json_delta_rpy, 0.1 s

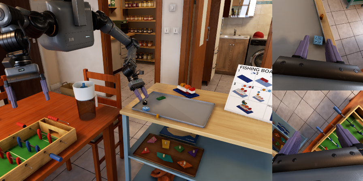R 343 -529 309, 28 -13 -95, -62 -78 -7, 94. L 455 114 84, 67 -28 -69, -38 -92 0, 44. Base. Camera 965 -886 591, -45 81 -38, 88 48 -2

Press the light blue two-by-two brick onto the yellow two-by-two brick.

{"left": {"position": {"x": 0.2, "y": -2.9, "z": -3.7}}}
